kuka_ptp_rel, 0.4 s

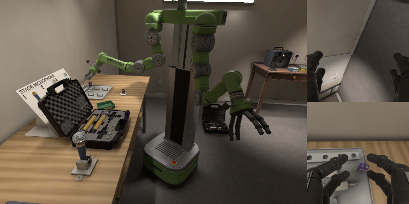R joints 58 -18 72 53 11 -75 109, 349 -709 110, 22 -66 -72, -84 -50 20, 34, tips 18 -25 147, 18 25 147, -18 25 147, -18 -25 147. L joints 52 10 6 120 145 111 154, 407 611 174, 45 56 -70, -28 -65 -71, 126, tips 18 74 147, 18 -74 147, -18 -74 147, -18 74 147. Torso joints 643. Base. Camera 1099 686 590, -69 -58 -44, -66 76 3

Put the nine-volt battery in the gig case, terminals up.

R: PTP_REL {A1 3.32, A2 3.97, A3 -3.77, A4 -3.01, A5 -1.23, A6 6.68, A7 10.23}
R: GRIP(34.1)
